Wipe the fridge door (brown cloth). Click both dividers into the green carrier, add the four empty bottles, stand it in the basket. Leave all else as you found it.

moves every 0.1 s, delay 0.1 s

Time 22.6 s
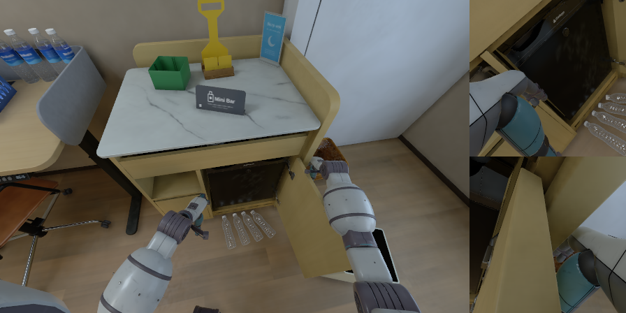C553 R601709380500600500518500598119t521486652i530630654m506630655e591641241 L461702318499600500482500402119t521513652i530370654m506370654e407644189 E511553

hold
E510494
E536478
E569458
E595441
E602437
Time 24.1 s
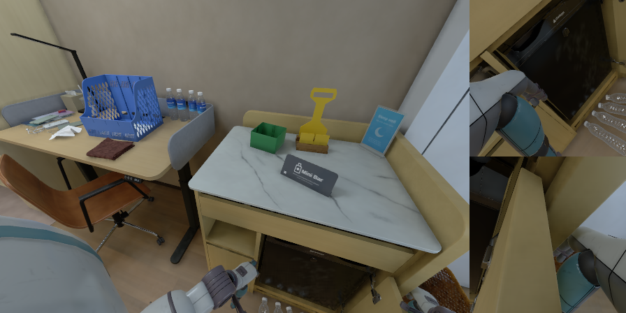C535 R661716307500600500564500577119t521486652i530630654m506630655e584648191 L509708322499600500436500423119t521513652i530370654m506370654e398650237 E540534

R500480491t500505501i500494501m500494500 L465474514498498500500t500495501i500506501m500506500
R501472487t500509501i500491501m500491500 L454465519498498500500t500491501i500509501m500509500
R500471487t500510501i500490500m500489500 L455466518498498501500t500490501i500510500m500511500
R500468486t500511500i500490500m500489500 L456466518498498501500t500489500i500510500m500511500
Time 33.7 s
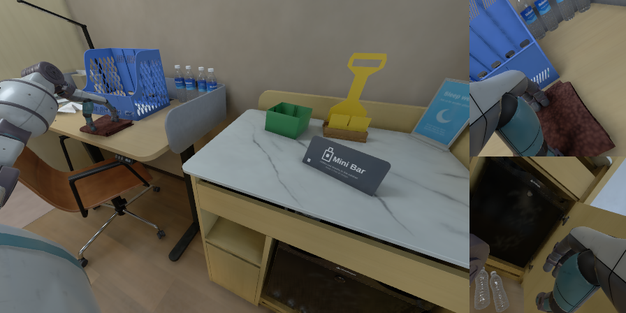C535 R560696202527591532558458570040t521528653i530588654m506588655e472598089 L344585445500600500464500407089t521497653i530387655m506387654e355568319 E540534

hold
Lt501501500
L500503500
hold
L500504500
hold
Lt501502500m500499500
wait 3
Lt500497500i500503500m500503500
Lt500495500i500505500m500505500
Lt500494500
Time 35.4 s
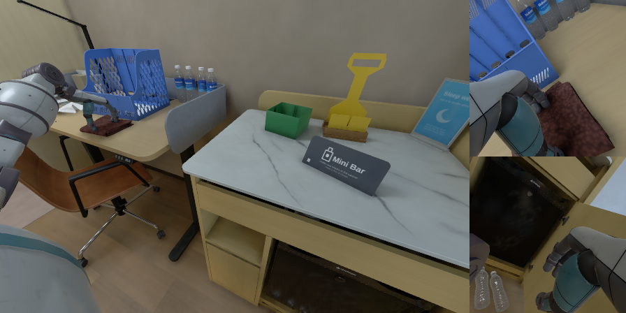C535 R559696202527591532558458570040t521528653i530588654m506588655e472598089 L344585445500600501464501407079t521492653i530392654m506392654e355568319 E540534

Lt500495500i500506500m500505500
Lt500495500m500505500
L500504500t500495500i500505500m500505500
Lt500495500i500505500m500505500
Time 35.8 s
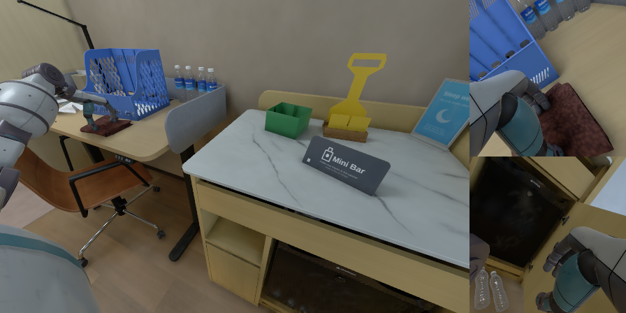C535 R559696202527591532558458570040t521528653i530588654m506588655e472598089 L344585445500600501464501407071t521488653i529397654m506397654e355568319 E540534

Lt500495500i500505500
Lt500495500i500505500m500504500
Li500505500m500504500
L499505499t500496500i500505500m500504500
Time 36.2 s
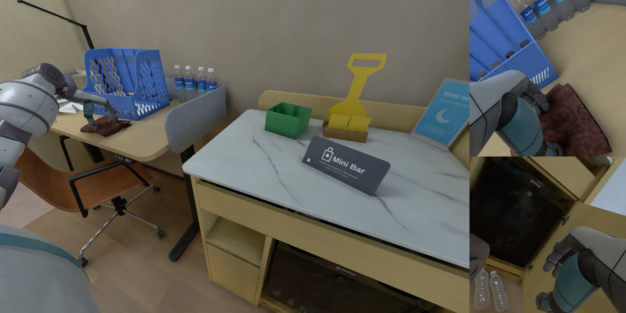C535 R559696202527591532558458570040t521528653i530588654m506588655e472598089 L344585445500600501464501407063t521484653i529401654m506401654e355569319 E540534

Lt501496500i500505500m500504500
L499504500t501496500i500505500m500504500
Lt501496500i501505500m500504500
Lt500496500i500505500m500504500
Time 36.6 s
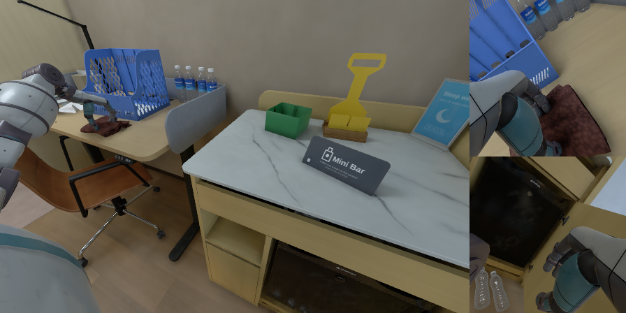C535 R559696202527591532558458570040t521528653i530588654m506588655e472598090 L344585445500600501464501407056t521481653i529405655m506404654e355569319 E540534

Lt500496500i500505500m500504500
Lt500496500i500505500m500504501
Lt500496500i500505500m500504501
Lt500496500i500505500m500504500
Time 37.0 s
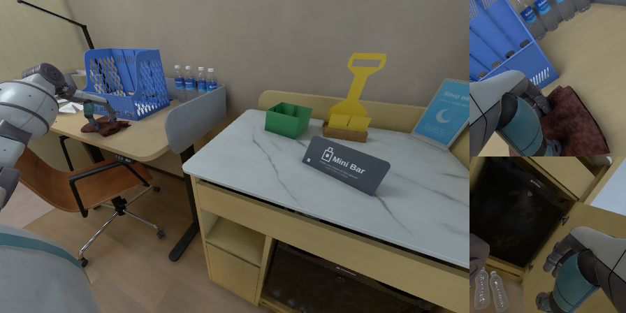C535 R559696202527591532558458570040t521528653i530588654m506588655e472598089 L344585445500600501464501407049t521478653i530409655m506408654e355569319 E540534

Lt500496500i500506500m500505500
Lt500495500i500506500m500505500
Li500506500m500505500
Lt500495500i500507500m500505500
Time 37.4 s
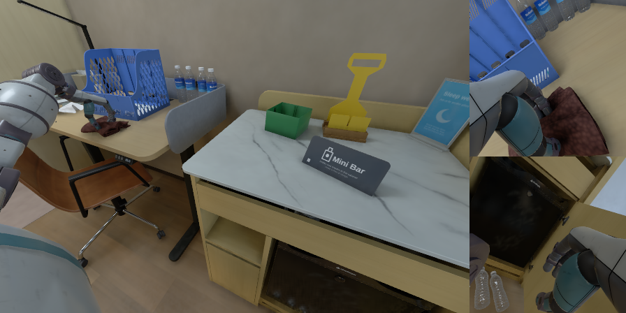C535 R559696202527591532558458570040t521528653i530588654m506588655e472598089 L344585445500600501464501407042t521476653i530414655m506413654e355569319 E540534

Lt500495500i500507499m500505500
Lt500494500i500508499m500505500
Lt500494500i500508499m500505500
Lt500497500m500505500
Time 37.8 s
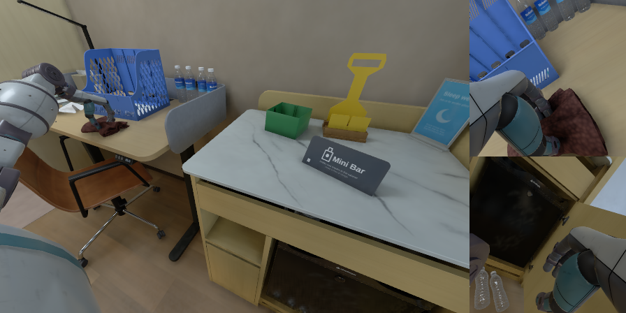C535 R559696202527591532558458570040t521528653i530588654m506588655e472598090 L344585445500600501464501407034t521473654i530419655m506418655e355568319 E540534

Lt500499500i500501500m500505500
Lm500505500
Lm500506499
Lt501495499i500502499m500501499
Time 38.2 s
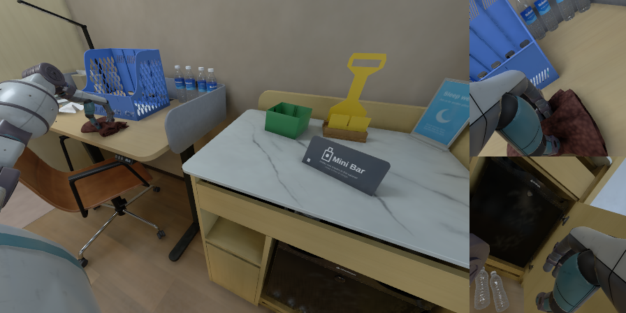C535 R559696202527591532558458570040t521528653i530588654m506588655e472598090 L344585445500600501464501407031t521474654i530421655m506422655e355568319 E540534

Lt502482496i500511497m500505498
Lt503467491i500520493m500509496
Lt505457484i500527489m500514494
Lt504462486
Lt504464486i499524490m500513495
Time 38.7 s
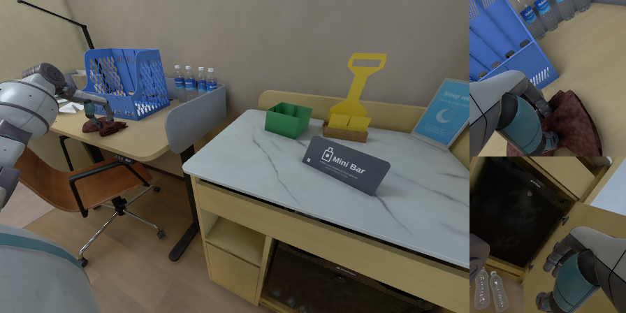C535 R559696202527591532558458570040t521528653i530588654m506588655e472598089 L344585445500600501464501407018t522464652i530426654m506425654e355568319 E540534

hold
Lt504463486i497525490m501513495
Lm501513495
Lt504462485i497526489m501514495
Lt504462485i498527489
Lm500514494
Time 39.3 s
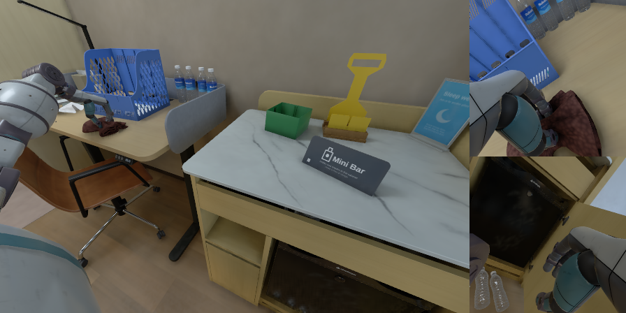C535 R559696202527591532558458570040t521528653i530588654m506588655e472598090 L344585445500600501464501407016t522463652i529427654m506426654e355568319 E540534

Lt506461484m501514494
Lt506460484i504527489m501514494
L499500500500500500500
L498490498m501515494
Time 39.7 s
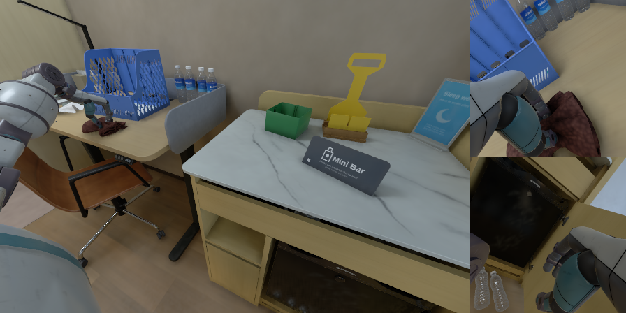C535 R559696202527591532558458570040t521528653i530588654m506588655e472598089 L344585445500600501464501407016t521464653i529428655m506427654e355568319 E540534

L497478495t504459484i498528488
L497468493t504458483
L498464491499500501500m500515493
L500466483500501502500t504457483i498528487
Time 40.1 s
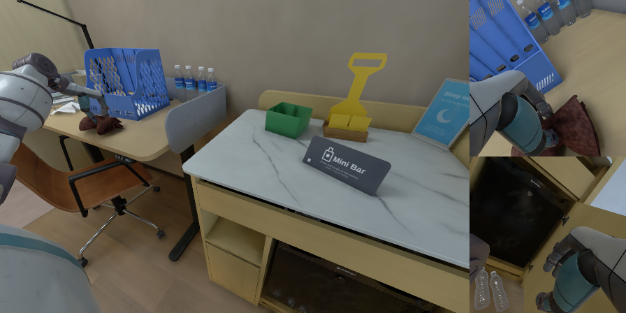C535 R560696202527591532558458570040t521528653i530588654m506588655e472598089 L343576443500600501464501407015t522464653i530429655m506428655e355566319 E540534

L501470471501502504500m500516493
L503479457503504506500i498529487
L505485448504506508500
L507492442503506508500t504456482m502516493
